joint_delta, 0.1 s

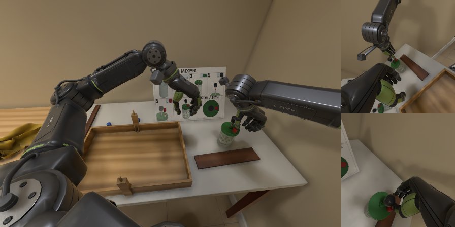R joints 107 9 -106 82 -104 96 -62, 547 -51 151, 1 1 -100, 68 -74 0, 20, tips 15 31 124, 21 66 126, 4 66 126, -13 66 122, -27 68 109. L joints 86 54 -61 109 102 -78 -8, 433 159 227, -1 0 -100, -42 91 1, 32, tips 15 -23 124, 21 -70 125, 4 -70 125, -12 -71 122, -28 -73 109. Torso joints 347. Base. Head 28 41. Camera 92 42 524, 67 35 -65, 47 -88 0

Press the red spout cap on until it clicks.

R486494486499492496507507t502492502i500500500m500500500r500500500l500500500 L501498500496500499499501t500500500m500500500l500500500 B500500500 E499500
